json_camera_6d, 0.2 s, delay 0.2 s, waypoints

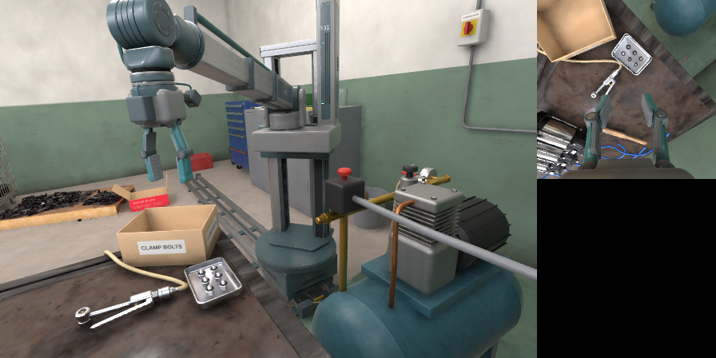R -168 -10 465, 7 95 29, 94 3 -34, 50. Base. Camera 366, -7 -95 -29
{"arm": {"position": [-0.168, -0.010, 0.465], "rotation": [0.330, -0.299, 0.895, 0.941, 0.035, -0.336], "gripper": 0.050}, "base": [0.000, 0.000, 0.000]}

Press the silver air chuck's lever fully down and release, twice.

{"arm": {"position": [-0.168, -0.009, 0.467], "rotation": [0.331, -0.296, 0.896, 0.942, 0.039, -0.335], "gripper": 0.050}, "base": [0.014, 0.019, -0.066]}
